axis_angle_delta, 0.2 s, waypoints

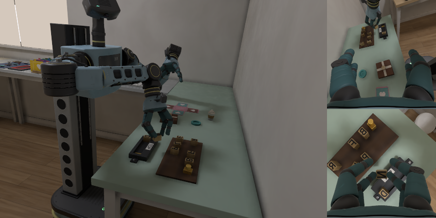R 479 -269 84, 34 -31 -88, -69 -73 -1, 34, tips 19 -25 131, 19 25 131, -19 20 132, -19 -19 132. L 396 81 208, 12 -82 -56, -97 3 -26, 112, tips 19 66 131, 19 -66 131, -19 -66 131, -19 66 131. Camera 680 -917 428, -27 90 -35, 95 31 8

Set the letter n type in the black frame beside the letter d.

right position: -2.9 0.8 -0.4; rotation: -0.01 0.02 -1.00 21.5; gripper: 3.4; thumb: 0.0 0.1 0.0; index: 0.0 0.0 0.0; middle: 0.0 -1.6 -0.5; ring: 0.0 1.5 -0.5
left position: 0.0 0.0 0.0; rotation: -0.22 -0.97 -0.10 0.1
